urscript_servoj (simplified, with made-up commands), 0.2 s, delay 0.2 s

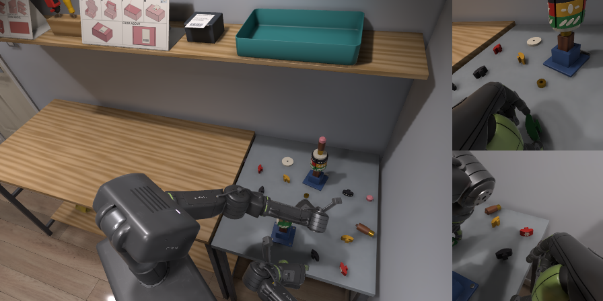R joints 51 25 -97 120 0 -103 153, 406 -41 854, 42 38 -82, 67 -75 0, 36, tips 15 12 125, 15 82 126, 6 43 74, -10 41 66, -22 39 59. L joints 63 -6 -90 34 31 -83 147, 628 87 794, 37 -3 -93, -7 -100 0, 28, tips 15 -17 124, 15 -75 126, 6 -44 73, -10 -40 65, -21 -39 59. Torso joints 460. Base. Camera 67 -324 1889, 32 62 -72, 82 -56 -11
right: servoj([0.8826, 0.4395, -1.6909, 2.0935, 0.0054, -1.7994, 2.6642])
right: rq_move(160)
right: set_thumb([0.015, 0.012, 0.125])
right: set_index([0.015, 0.082, 0.126])
right: set_middle([0.006, 0.043, 0.074])
right: set_ring([-0.010, 0.041, 0.066])
right: set_little([-0.022, 0.039, 0.059])
left: servoj([1.1051, -0.1112, -1.5734, 0.5914, 0.5381, -1.4531, 2.5630])
left: rq_move(181)
left: set_thumb([0.015, -0.017, 0.124])
left: set_index([0.015, -0.075, 0.126])
left: set_middle([0.006, -0.044, 0.073])
left: set_ring([-0.010, -0.040, 0.065])
left: set_little([-0.021, -0.039, 0.059])
set_torso([0.460])
set_base([0.000, 0.000, 0.0000])

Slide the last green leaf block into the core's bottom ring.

right: servoj([0.8825, 0.4390, -1.6911, 2.0939, 0.0049, -1.8004, 2.6644])
right: rq_move(159)
right: set_index([0.015, 0.083, 0.126])
right: set_little([-0.021, 0.039, 0.059])
left: servoj([1.2433, 0.1489, -1.5914, 1.1252, 0.5827, -1.5623, 2.4560])
left: rq_move(189)
left: set_thumb([0.015, -0.019, 0.124])
left: set_index([0.015, -0.073, 0.126])
left: set_middle([0.006, -0.044, 0.072])
left: set_ring([-0.010, -0.041, 0.065])
left: set_little([-0.021, -0.039, 0.058])
set_base([0.000, 0.000, -0.0001])
